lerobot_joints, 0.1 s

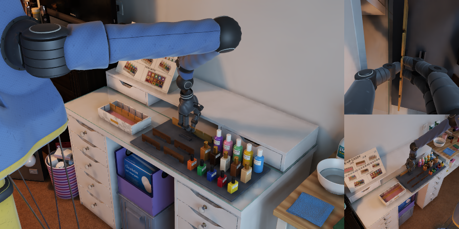R joints 88 36 -124 92 -51 -13 -25, 813 -271 60, 18 -3 -98, -97 18 -19, 0, tips 0 -11 175, 15 10 178, -15 10 177. Torso joints 827. Base. Camera -639 -1132 1136, 71 48 -51, 55 -83 -1
{"j1.pos": 88.1, "j2.pos": 36.2, "j3.pos": -123.8, "j4.pos": 92.2, "j5.pos": -50.7, "j6.pos": -12.9, "j7.pos": -24.5, "grip.pos": 0, "thumb_x.pos": 0.0, "thumb_y.pos": -10.7, "thumb_z.pos": 175.4, "index_x.pos": 15.2, "index_y.pos": 10.2, "index_z.pos": 177.7, "middle_x.pos": -15.2, "middle_y.pos": 10.3, "middle_z.pos": 177.1, "t1.pos": 826.6, "forward.pos": 0.0, "left.pos": 0.0, "turn_left.pos": 0.0}

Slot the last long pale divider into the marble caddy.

{"j1.pos": 90.3, "j2.pos": 36.2, "j3.pos": -124.1, "j4.pos": 94.0, "j5.pos": -51.9, "j6.pos": -12.4, "j7.pos": -22.9, "grip.pos": 0, "thumb_x.pos": 0.0, "thumb_y.pos": 10.7, "thumb_z.pos": 164.5, "index_x.pos": 15.2, "index_y.pos": -8.2, "index_z.pos": 169.9, "middle_x.pos": -15.2, "middle_y.pos": -6.0, "middle_z.pos": 169.8, "t1.pos": 827.2, "forward.pos": 0.0, "left.pos": 0.1, "turn_left.pos": 0.0}
